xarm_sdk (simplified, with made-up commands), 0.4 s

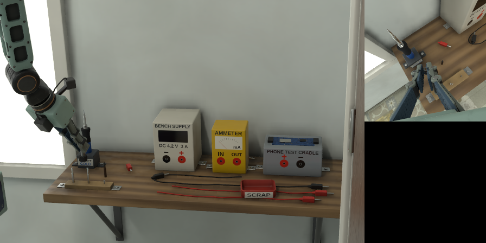R 593 -2 95, 57 -16 -81, -27 -96 0, 9. Base. Camera -754 -712 664, 90 28 -33, 29 -96 -4
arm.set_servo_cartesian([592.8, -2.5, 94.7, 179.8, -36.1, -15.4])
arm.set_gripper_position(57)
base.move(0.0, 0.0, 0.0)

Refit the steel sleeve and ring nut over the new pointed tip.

arm.set_servo_cartesian([608.7, 15.0, 182.8, 179.7, -36.4, -14.8])
arm.set_gripper_position(37)
base.move(-0.2, 0.1, 0.0)
